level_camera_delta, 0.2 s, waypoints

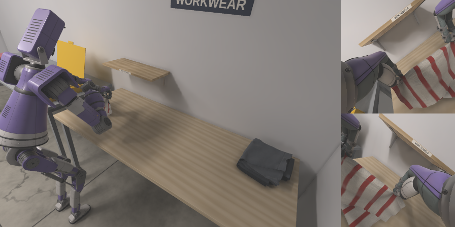R -449 677 1258, 15 94 29, 44 -33 84, 0, tips 14 43 124, 21 48 125, 5 50 126, -12 47 122. L -607 679 1368, 23 94 24, -65 33 -69, 0, tips 14 -37 125, 22 -51 126, 2 -49 125, -13 -47 122. Base. Camera 1639, 4 53 85, 100 -7 0

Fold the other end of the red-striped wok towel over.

R502497503501500499500t505529486i497482491m499489494 L502497503501500499500t505467485i496521490m503509495
